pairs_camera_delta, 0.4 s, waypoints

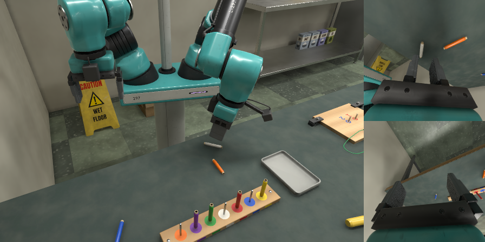R -210 -70 623, 1 82 58, 98 -11 13, 94. L 104 28 681, -20 78 60, -39 49 -78, 28. Camera 485, -1 -82 -58

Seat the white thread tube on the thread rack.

R: position x=+0 y=+0 z=+0 | L: position x=+1 y=+6 z=+13 rotation rx=+6.2 ry=-6.9 rz=+6.3
